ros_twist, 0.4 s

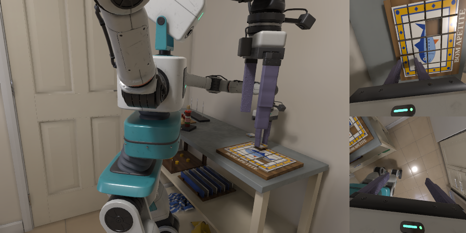R 312 -311 318, 0 0 -100, 0 -100 0, 128. L 522 238 47, 0 0 -100, -81 -59 0, 44. Base. Camera 177 -799 433, -8 96 -26, 100 9 4

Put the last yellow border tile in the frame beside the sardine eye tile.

right_twist: {linear: {x: 0.000, y: 0.000, z: 0.000}, angular: {x: 0.00, y: 0.00, z: 0.00}}
right_gripper: {position: 0.128}
left_twist: {linear: {x: -0.002, y: 0.000, z: -0.026}, angular: {x: 0.00, y: 0.00, z: 0.00}}
left_gripper: {position: 0.038}
cmd_vel: {linear: {x: 0.000, y: 0.000}, angular: {z: 0.000}}
